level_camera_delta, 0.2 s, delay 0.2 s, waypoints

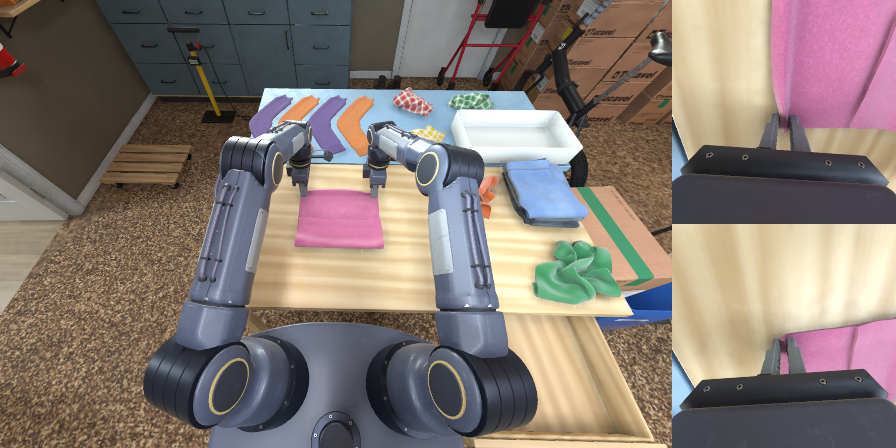R 130 713 583, 0 99 -12, -4 -12 -99, 10. L -110 713 590, -1 99 -11, -3 -11 -99, 15. Base. Camera 1527, 0 84 54, 100 0 0

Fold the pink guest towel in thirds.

R500503498498500500497 L499503496498500500492 B500500500
